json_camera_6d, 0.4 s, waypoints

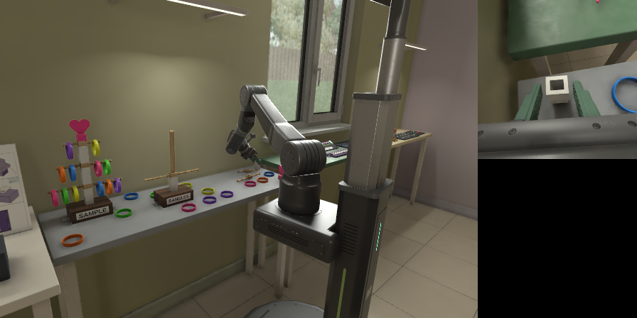R 106 15 1718, 56 59 58, 57 24 -79, 43. Base. Camera 522, 3 -96 -27
{"arm": {"position": [0.106, 0.015, 1.718], "rotation": [0.601, -0.774, 0.198, 0.567, 0.240, -0.788], "gripper": 0.043}, "base": [0.000, 0.000, 0.000]}

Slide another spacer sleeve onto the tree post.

{"arm": {"position": [0.110, 0.026, 1.723], "rotation": [0.601, -0.774, 0.198, 0.569, 0.241, -0.786], "gripper": 0.043}, "base": [0.000, 0.000, 0.000]}
